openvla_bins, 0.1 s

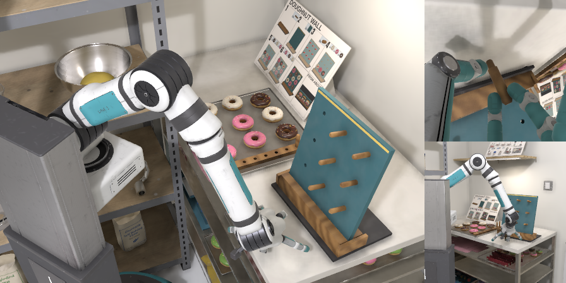R 160 232 1385, 25 10 96, 22 -97 5, 32, tips 0 -28 147, 104 -34 135, 14 19 148, -12 16 146, -104 -34 135. Base. Camera 1146, -3 -75 -66

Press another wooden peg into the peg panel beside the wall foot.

131 127 129 128 128 128 46 128 128 128 128 128 128 128 128 128 128 128 128 128 128 128 128 128 128
